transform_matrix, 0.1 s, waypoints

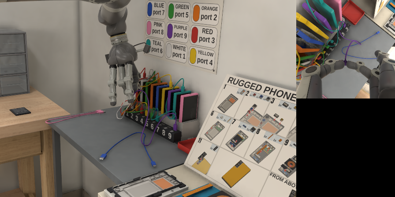R 648 -142 154, 4 -30 -95, -97 -25 3, 4, tips 0 -15 158, 30 95 177, 0 12 160, -30 100 174. Base. Camera -263 -810 473, 80 53 -29, 56 -83 4
matrix: 0.247 -0.968 0.045 0.648 -0.920 -0.249 -0.302 -0.142 0.304 0.033 -0.952 0.154; gripper: 0.004; thumb: 0.000 -0.015 0.158; index: 0.030 0.095 0.177; middle: 0.000 0.012 0.160; ring: -0.030 0.100 0.174
base: 0.000 0.000 0.000

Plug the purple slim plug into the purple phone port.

matrix: 0.403 -0.907 0.125 0.655 -0.809 -0.416 -0.415 -0.152 0.429 0.066 -0.901 0.169; gripper: 0.000; thumb: 0.000 -0.004 0.151; index: 0.030 0.096 0.176; middle: 0.000 -0.006 0.149; ring: -0.030 0.100 0.175
base: 0.000 0.000 -0.001
